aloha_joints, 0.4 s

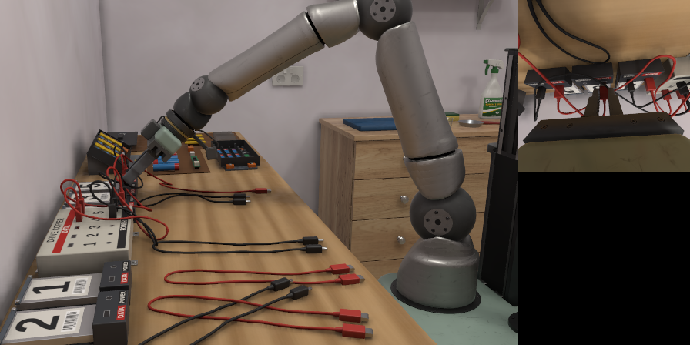R joints 36 14 13 107 44 22 -62, 611 -189 62, 71 2 -70, -2 100 0, 15. Torso joints 305. Camera 538 867 335, -17 -95 -25, -99 17 0
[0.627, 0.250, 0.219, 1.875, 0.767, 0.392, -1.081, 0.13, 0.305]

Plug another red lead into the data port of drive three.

[0.637, 0.260, 0.234, 1.886, 0.789, 0.374, -1.110, 0.00, 0.305]
